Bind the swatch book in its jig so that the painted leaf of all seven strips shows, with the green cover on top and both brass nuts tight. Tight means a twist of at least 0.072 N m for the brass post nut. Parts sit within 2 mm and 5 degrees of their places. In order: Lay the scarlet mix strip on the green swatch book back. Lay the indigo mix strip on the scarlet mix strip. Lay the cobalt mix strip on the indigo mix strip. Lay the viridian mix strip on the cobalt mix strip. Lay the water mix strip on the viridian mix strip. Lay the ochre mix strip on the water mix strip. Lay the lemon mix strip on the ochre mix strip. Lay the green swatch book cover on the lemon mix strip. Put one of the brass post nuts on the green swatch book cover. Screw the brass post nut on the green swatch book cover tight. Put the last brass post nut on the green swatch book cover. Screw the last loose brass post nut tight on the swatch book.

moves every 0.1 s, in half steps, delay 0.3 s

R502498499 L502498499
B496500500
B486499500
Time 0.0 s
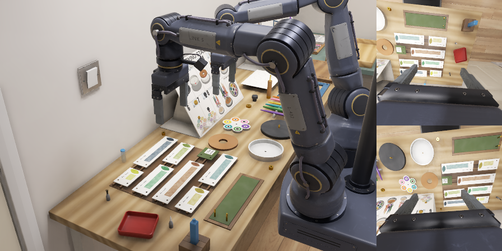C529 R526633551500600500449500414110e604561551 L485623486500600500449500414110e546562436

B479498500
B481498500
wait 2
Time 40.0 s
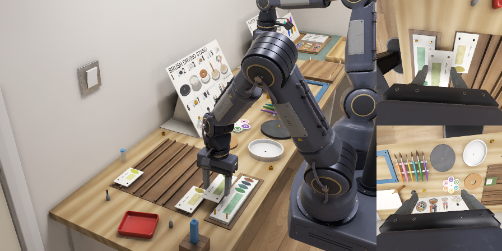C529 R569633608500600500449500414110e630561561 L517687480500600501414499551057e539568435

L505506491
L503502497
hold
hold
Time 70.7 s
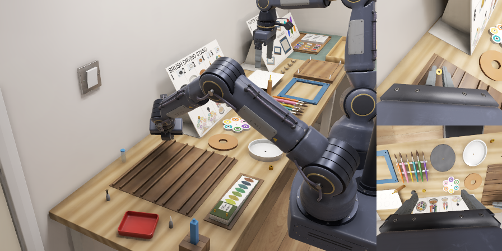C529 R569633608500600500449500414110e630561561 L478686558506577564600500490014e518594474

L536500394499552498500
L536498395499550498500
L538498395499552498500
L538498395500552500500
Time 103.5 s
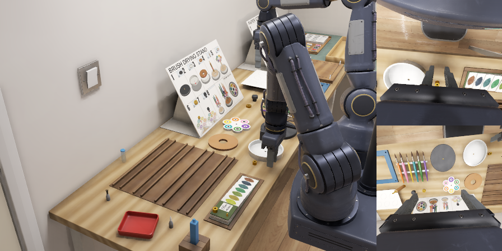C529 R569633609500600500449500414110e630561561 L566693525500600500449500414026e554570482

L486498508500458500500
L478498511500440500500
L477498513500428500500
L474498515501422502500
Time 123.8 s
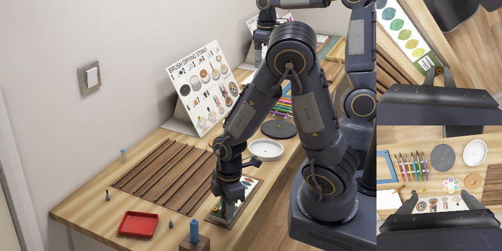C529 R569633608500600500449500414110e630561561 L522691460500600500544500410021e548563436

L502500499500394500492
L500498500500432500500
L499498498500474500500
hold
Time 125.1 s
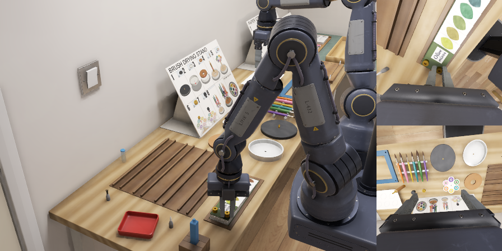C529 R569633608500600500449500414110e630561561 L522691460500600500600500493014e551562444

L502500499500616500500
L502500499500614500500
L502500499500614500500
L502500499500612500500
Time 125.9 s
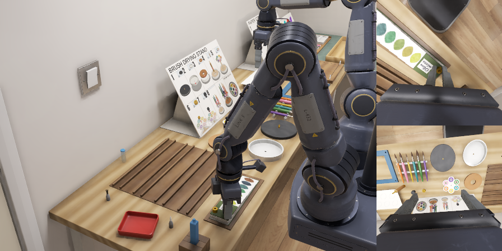C529 R569633608500600500449500414110e630561561 L522691461499600500501500400014e548563435

L502500499500614500500
L502500499498614501500
L501500497498614501500
L501500497500614500500
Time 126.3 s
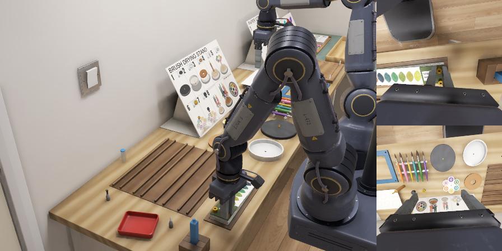C529 R569633608500600500449500414110e630561561 L522691461500600500425500434014e547564431

L501500497500612500500
L502500499500616500500
L502500499500616500500
L502500499500614500500
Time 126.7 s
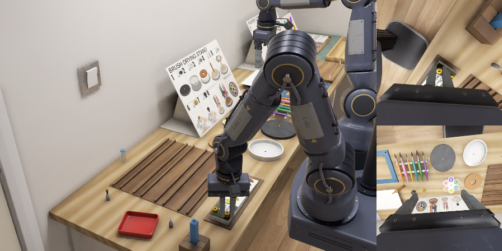C529 R569633608500600500449500414110e630561561 L522691460500600500401500512014e546565428

L502500499500614500500
L502500499500616500500
L502500499500616500500
L502500499500616500500
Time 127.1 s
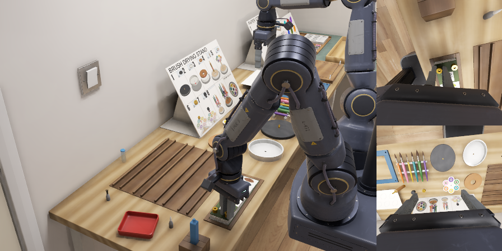C529 R569633608500600500449500414110e630561561 L522691460500600500442500582014e545567425

L502500499500616500500
L502500499500616500500
L502500499500606500514
L502500499500568500507
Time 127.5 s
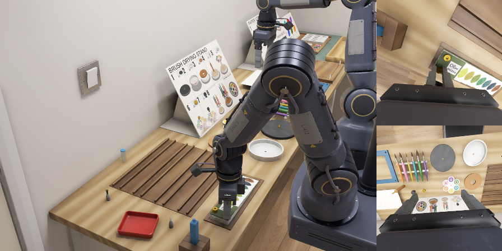C529 R569633608500600500449500414110e630561561 L522692460500600500524500597014e544568423

hold
L502500499500504500500
hold
hold
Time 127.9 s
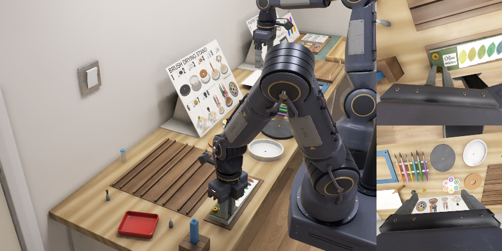C529 R569633608500600500449500414110e630561561 L522692460500600500576500565014e543569421

L499498498500492500500
L499498498500452500500
L502498499501408502500
L503498501501388502500
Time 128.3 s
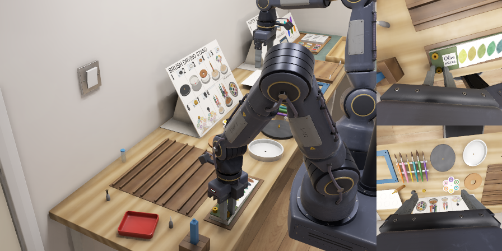C529 R569633608500600500449500414110e630561561 L522692460500600500576500565021e543569421

L502500499500382500500
L500500500500382500500
L500498500500384500500
L502498499500384500500
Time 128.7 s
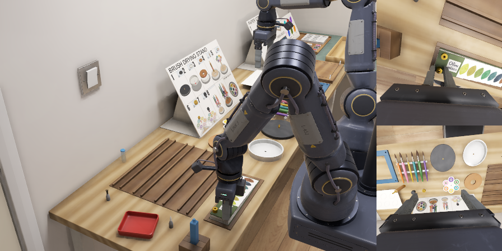C529 R569633608500600500449500414110e630561561 L522692460500600500508500600021e544568423

L502498499500384500500
L502498499500382500500
L501498497500384500500
L502500499500384500500
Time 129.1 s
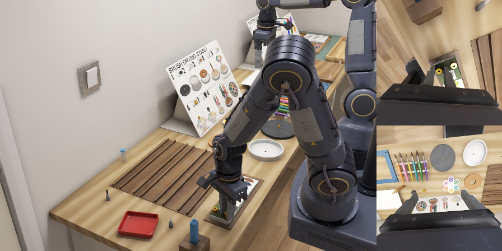C529 R569633608500600500449500414110e630561561 L522692460500600500438500579021e545567425

L502500499500384500500
L502500499500384500500
L502498499500384500500
L502498499500384500500e504498509
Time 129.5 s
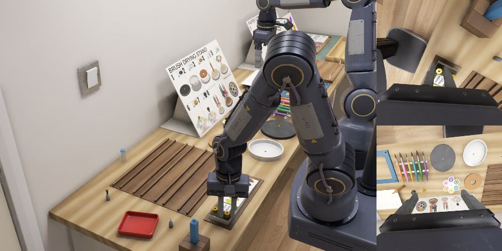C529 R569633608500600500449500414110e630561561 L522692460500600500400500493021e546565429

L500498500500384500500
L502500499500386500500
L502500499500384500500
L502498499500380500500
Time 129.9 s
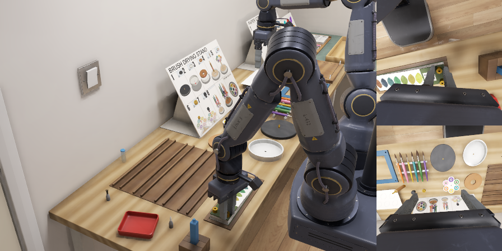C529 R569633608500600500449500414110e630561561 L522691460500600500433500426021e547565431

L502498499500392500492
L502500499500432500500
L501500497500476500500
L499498498500496500494
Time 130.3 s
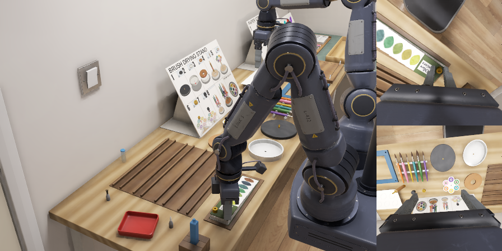C529 R569633608500600500449500414110e630561561 L522691461500600500512500401021e548564434

hold
L502498499500502500494
hold
hold
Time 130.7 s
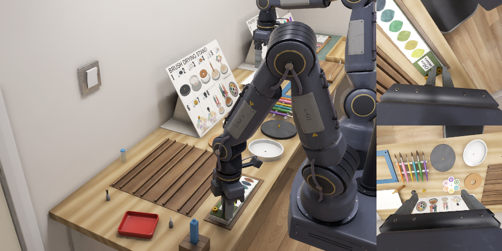C529 R569633608500600500449500414110e630561561 L522691460500600500532500405014e548563436

L502500499501542502500
L502500499501586502500
L501500497500606500500
L501500497500604500500
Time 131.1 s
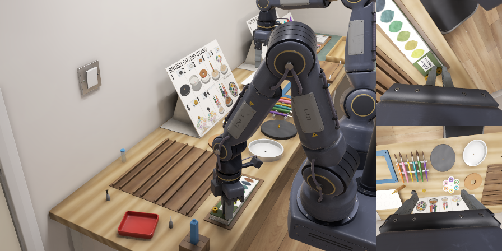C529 R569633608500600500449500414110e630561561 L522691461500600500528500404014e548563436

L502500499500604500500
L502500499500606500500
L500500500500606500500
L500500500500606500500
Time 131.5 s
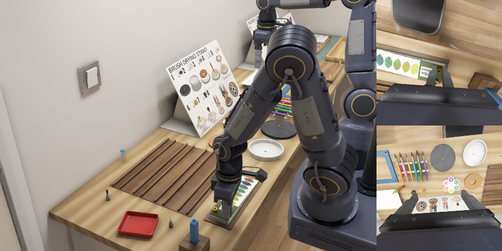C529 R569633608500600500449500414110e630561561 L522692460500600500454500411013e548564433

L502500499500604500500
L502500499500606500500
L502500499500604500500
L502500499500606500500
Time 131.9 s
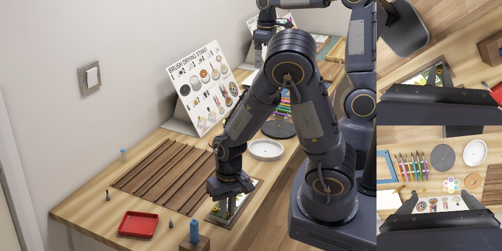C529 R569633608500600500449500414110e630561561 L522692461500600500405500470013e546565430

L502500499500606500500
L502500499500606500500
L501500497500606500500
L501500497500600500500
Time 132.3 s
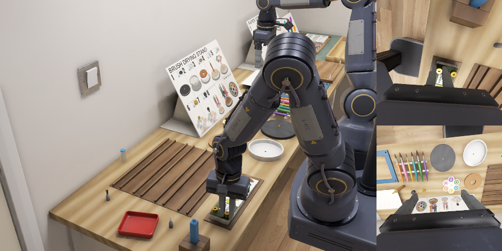C529 R569633608500600500449500414110e630561561 L522692461500600500411500545013e546566427

L502500499501562502500
L502500499500524500500
hold
L502500499500500500500
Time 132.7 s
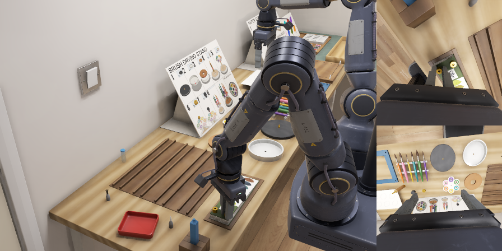C529 R569633608500600500449500414110e630561561 L522692460500600500463500593014e545567424

hold
hold
L502500499500526500500
L502500499500550500500
L502500499500538500500
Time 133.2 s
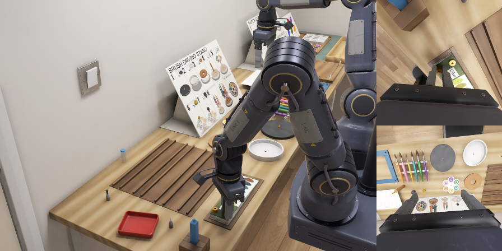C529 R569633608500600500449500414110e630561561 L522692460500600500467500595014e545567424

L501500497500514500500
hold
hold
L502500499500528500500
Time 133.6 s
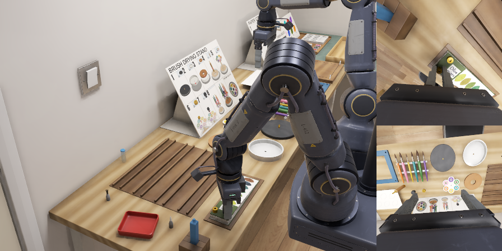C529 R569633608500600500449500414110e630561561 L522692461500600500490500600013e544568423

L502500499500550500500
L502500499500540500500
hold
hold
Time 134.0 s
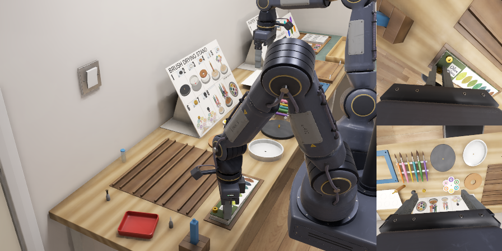C529 R569633608500600500449500414110e630561561 L522692461500600500508500600013e544568423

hold
L501500497500522500500
L501500497500540500500
L501500497500532500500
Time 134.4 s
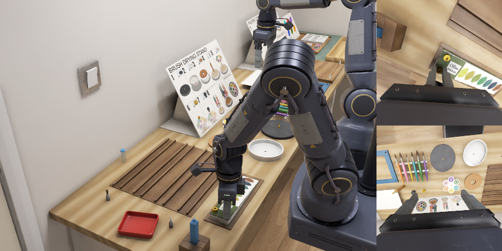C529 R569633608500600500449500414110e630561561 L522692461500600500515500599014e544568423

hold
hold
L502498499500500500514
L502498499500500500512
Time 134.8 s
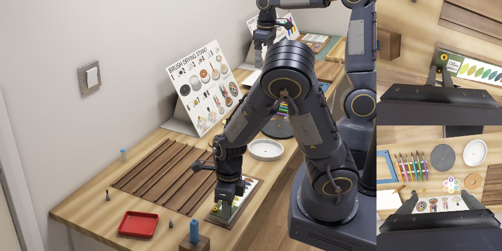C529 R569633608500600500449500414110e630561561 L522692461500600500534500594014e544568422

hold
hold
hold
L500496500
L502490499
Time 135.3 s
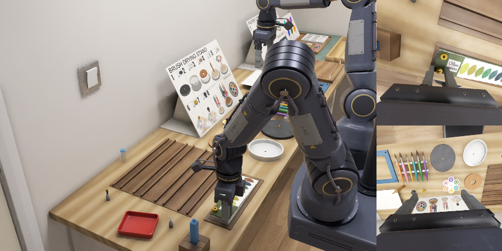C529 R569633608500600500449500414110e630561561 L522692460500600500534500594026e544568422

L502474499
L502456499500500500540
L501434497500500500540
L501414497500500500540
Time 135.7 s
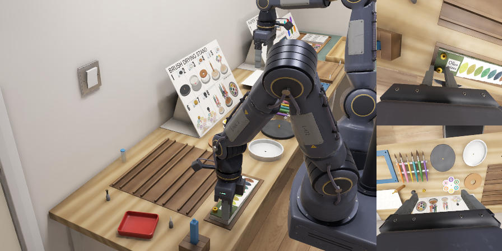C529 R569633608500600500449500414110e630561561 L522690461500600500534500594026e545568422

L502406499500500500540
L503408501500500500540
L502422499500502500532
L502442499
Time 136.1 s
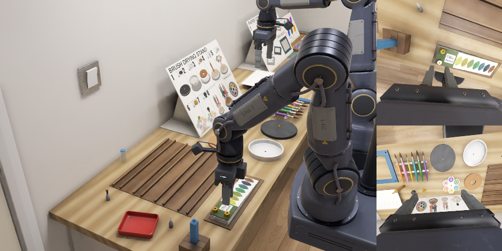C529 R569633608500600500449500414110e630561561 L522672460500600500534500594038e564561420

L502466499
L500484500
hold
hold
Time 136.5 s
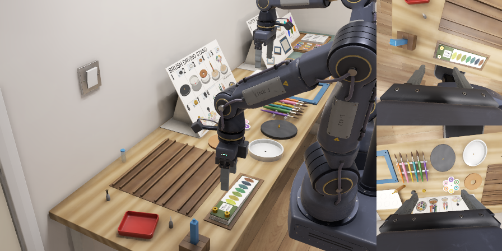C529 R569633608500600500449500414110e630561561 L522660461499600500534500594070e575560420

hold
hold
hold
hold
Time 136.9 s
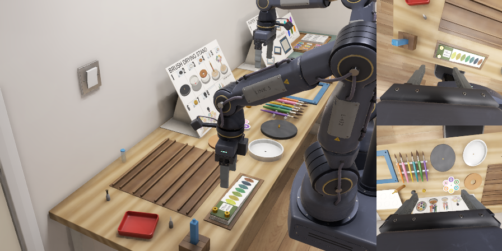C529 R569633608500600500449500414110e630561561 L522659461500600500534500594070e575560420

hold
hold
hold
hold
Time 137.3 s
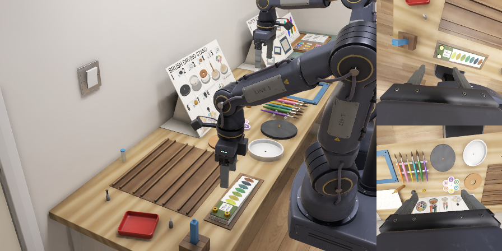C529 R569633608500600500449500414110e630561561 L522659461500600500534500594070e575560420

hold
hold
hold
hold
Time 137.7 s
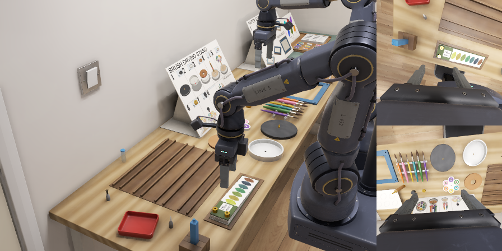C529 R569633608500600500449500414110e630561561 L522659461500600500534500594070e575560420

done
